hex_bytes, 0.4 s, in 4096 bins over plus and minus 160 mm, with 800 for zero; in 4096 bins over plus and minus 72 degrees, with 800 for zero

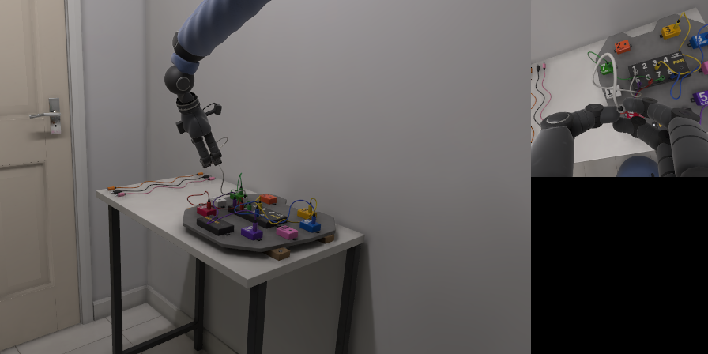R -144 331 1327, 27 89 36, 45 21 -87, 0, tips 0 -10 157, 15 14 160, -15 1 156. Base. Camera 1335, 2 27 96, 100 -6 0

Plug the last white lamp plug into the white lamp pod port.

8E86F7BE580D816804FFF8008008008008008008008008007FF8007FF
